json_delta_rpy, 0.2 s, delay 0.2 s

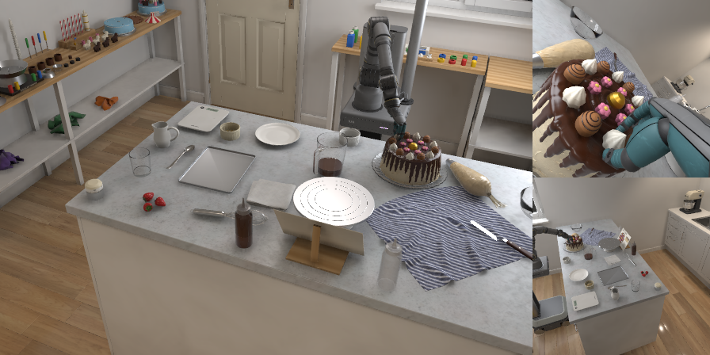R 488 212 131, 7 5 -100, 81 59 8, 14, tips 13 20 104, 13 58 105, 6 37 54. Base. Camera 2351 395 1162, -76 -31 -57, -38 93 1

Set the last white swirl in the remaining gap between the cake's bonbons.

{"arm": {"position": {"x": -0.3, "y": -0.4, "z": 8.6}, "grip": 0.24, "thumb": {"thumb_x": -0.2, "thumb_y": -3.2, "thumb_z": 0.1}, "index": {"index_x": -0.1, "index_y": 2.5, "index_z": 0.1}}}
